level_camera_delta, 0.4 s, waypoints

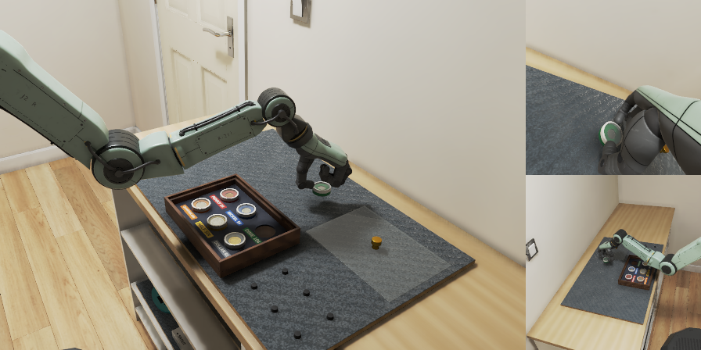R 153 615 942, 1 100 0, 99 -1 15, 23, tips 22 27 130, 23 84 131, 8 54 76, -14 51 68. Base. Camera 674, 1 52 85, 100 -1 0

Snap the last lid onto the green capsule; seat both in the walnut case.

R440470440500521501485t500505498i501495498m500500502r500500501 B500500500
